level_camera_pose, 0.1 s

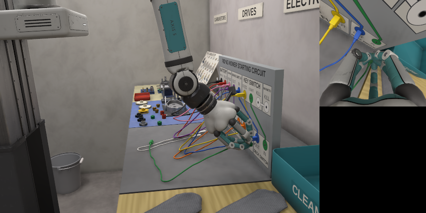R 230 312 746, 69 72 1, -21 22 -95, 5, tips 0 -10 143, 7 -3 142, 5 7 142, -4 13 144, -11 -8 144. Base. Camera 416, -2 25 97, 100 6 0
R558578437569572501479522405005t500500500i500500500m500500500r500500500l500500500 B500500500

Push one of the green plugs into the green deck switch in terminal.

R562579438570572500478521405008t500516488i478508482m486480481r514475478l526514478
